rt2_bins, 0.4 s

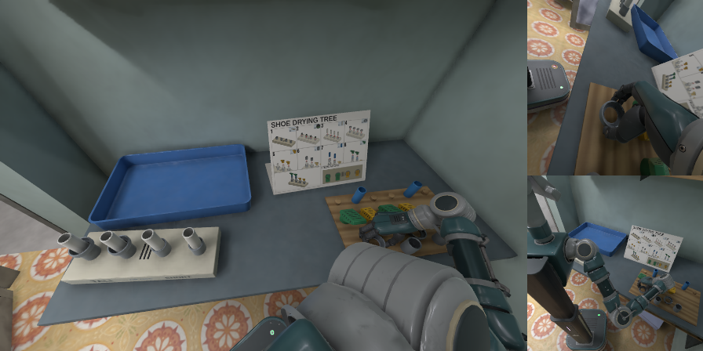R 93 -498 866, -4 6 -100, 76 65 1, 51, tips 15 14 124, 24 80 125, 6 81 125, -10 40 61, -21 40 55. Base. Head -37 48. Camera 112 -53 1476, 53 -40 -75, -60 -80 0

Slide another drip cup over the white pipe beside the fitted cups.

0 144 135 184 127 126 128 159 128 129 128 128 128 128 128 128 128 128 129 126 128 128 127 128 128 128 128 128
